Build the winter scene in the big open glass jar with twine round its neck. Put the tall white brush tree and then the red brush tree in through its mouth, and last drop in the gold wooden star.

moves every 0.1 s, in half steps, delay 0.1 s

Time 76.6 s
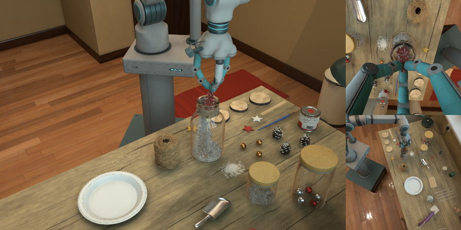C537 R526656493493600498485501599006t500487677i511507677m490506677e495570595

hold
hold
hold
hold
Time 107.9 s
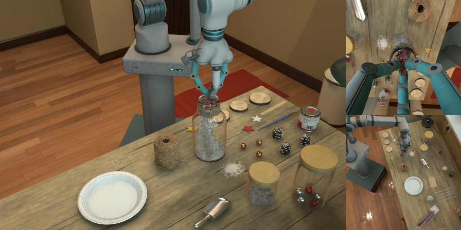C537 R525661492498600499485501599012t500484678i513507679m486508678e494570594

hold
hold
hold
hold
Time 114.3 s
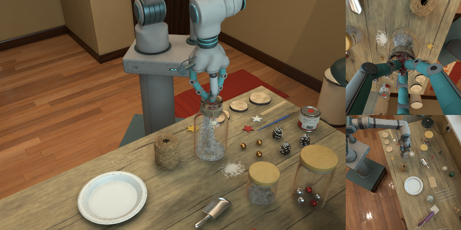C537 R525664492507600504485497599012t500484678i513507679m487508678e493572590

hold
Rt501517490m514488490
hold
hold
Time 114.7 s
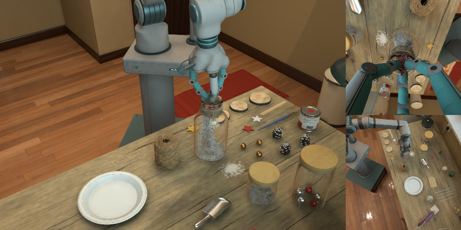C537 R525664492507600504485497599012t500484678i513506679m486508678e493572590

hold
hold
Rt501518490
hold
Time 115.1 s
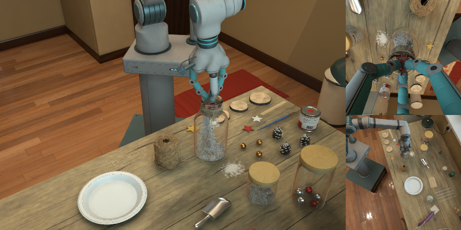C537 R525664492507600504485497599012t500484678i513506679m486507678e493572590

hold
hold
hold
hold
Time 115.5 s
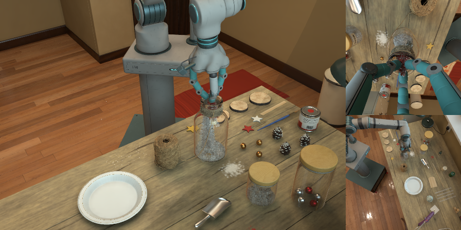C537 R525664492507600504485497599012t500484678i513507679m486507678e493572590

hold
hold
hold
Rt501518490
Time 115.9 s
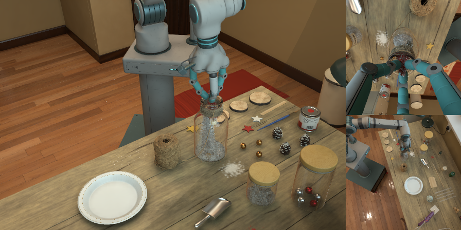C537 R525664492507600504485497599012t500484678i513507679m486507678e493572590

Rt501518490
Rt501518490
Rt501518489
Rt501518489
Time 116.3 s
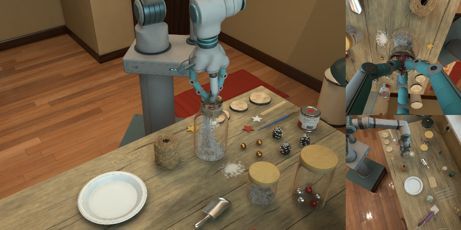C537 R525664492507600504485497599012t500484678i513507679m486507678e493572590

Rt501518489
Rt501518490
Rt501518490
Rt501518490
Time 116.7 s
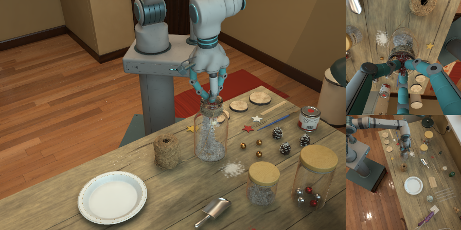C537 R525664492507600504485497599012t500484678i513507679m486508678e493572590

Rt501518489
Rt501518489
Rt501518489
Rt501518489
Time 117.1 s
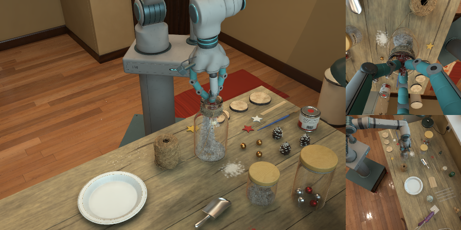C537 R525664492507600504485497599012t500484678i513507679m486508678e493572590

Rt501518489
Rt501518489
Rt501518489
Rt501518489
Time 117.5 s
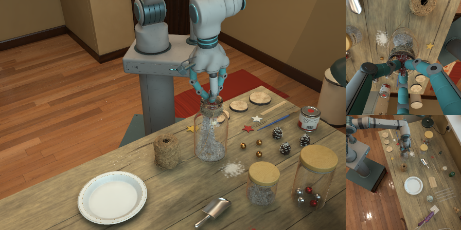C537 R525664492507600504485497599012t500484678i513507679m486508678e493572590

Rt501518489
Rt501518489
Rt501518489
Rt501518489m514489490
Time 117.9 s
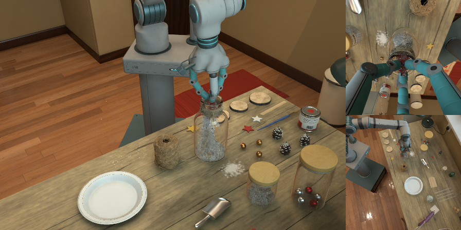C537 R525664492507600504485497599012t500484678i513507679m486508678e493572590

Rt501518489
Rt501518490
Rt501518490i480486485
Rt501518490
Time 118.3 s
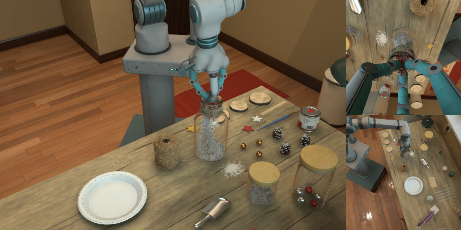C537 R525664492507600504485497599012t500484678i513507679m486508678e493572590

Rt501518489
Rt501518489
Rt501518489
Rt501518489
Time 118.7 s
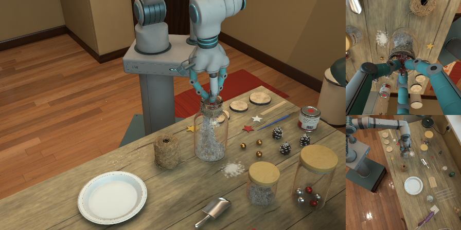C537 R525664492507600504485497599012t500484678i513507679m486508678e493572590

Rt501518489
Rt501518489
Rt501518490
Rt501518490
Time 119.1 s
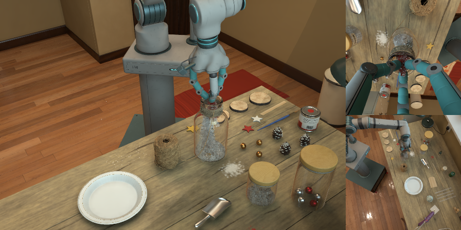C537 R525664492507600504485497599012t500484678i513507679m486508678e493572590

Rt501518489
Rt501518489
Rt501518489
Rt501518489
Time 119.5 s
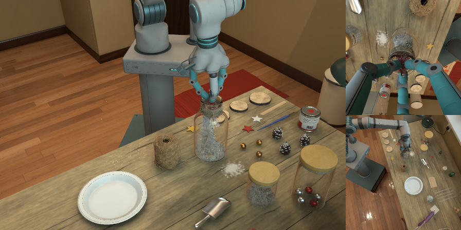C537 R525664492507600504485497599012t500484678i513507679m486508678e493572590

Rt501518489
Rt501518489
Rt501518490
Rt501518490
